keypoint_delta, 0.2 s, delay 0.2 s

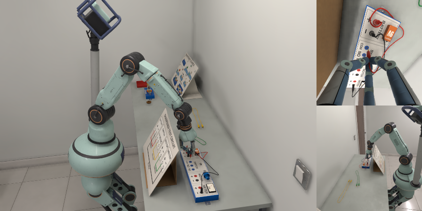R 136 942 1238, 17 99 0, 98 -17 -6, 0, tips 0 -9 146, 7 4 146, -6 3 147. Base. Camera 1054, -2 47 88, 100 4 0

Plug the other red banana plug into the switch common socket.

R498502500496500500505499500t500508496i489494494m511494493 B500500500
